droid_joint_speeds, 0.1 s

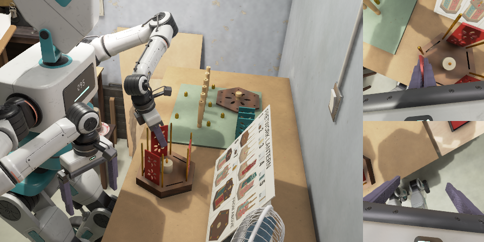R joints 99 73 -74 129 -72 107 -91, 319 -299 147, 0 0 -100, -50 -87 0, 128. L joints 115 14 -105 113 95 -86 134, 403 63 91, 27 21 -94, 62 -79 0, 3. Torso joints 265. Base. Camera 735 -1008 948, -20 80 -56, 96 27 4

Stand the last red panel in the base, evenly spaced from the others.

[0.00, 0.00, 0.00, 0.00, 0.00, 0.00, 0.00, 0.00, -0.04, -0.02, -0.03, 0.00, -0.05, 0.03, 0.03, 1.00, 0.000, 0.000, 0.000, 0.00]
